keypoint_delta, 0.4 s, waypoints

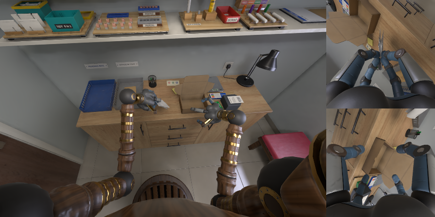R 269 746 498, -35 71 62, 21 -58 79, 124, tips 0 -72 179, 72 0 179, 0 72 179, -72 0 179. L -52 695 545, 44 75 49, 1 54 -84, 8, tips 0 14 178, 13 0 177, 0 -14 177, -13 0 177. Base. Head -5 55. Camera 1755, 0 82 57, 100 0 0

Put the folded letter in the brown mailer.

R497499499500502497501497504t500499500i500500500m500500500 L497500499500498505500503497t500499499i498500499m500502499r501500499 B501490500
